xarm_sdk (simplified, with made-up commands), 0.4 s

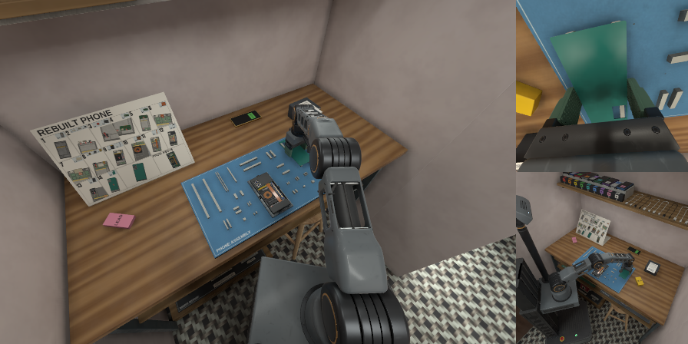R 668 118 30, 0 0 -100, -65 76 0, 74. Base. Head 10 53. Camera 13 179 696, 60 10 -80, 17 -99 0
arm.set_servo_cartesian([668.3, 118.4, 30.0, 180.0, 0.1, -139.3])
arm.set_gripper_position(668)
base.move(0.0, 0.0, 0.0)
head.move(9.6, 52.7)

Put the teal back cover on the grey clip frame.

arm.set_servo_cartesian([664.2, 119.8, 43.5, 180.0, 0.1, -139.3])
arm.set_gripper_position(631)
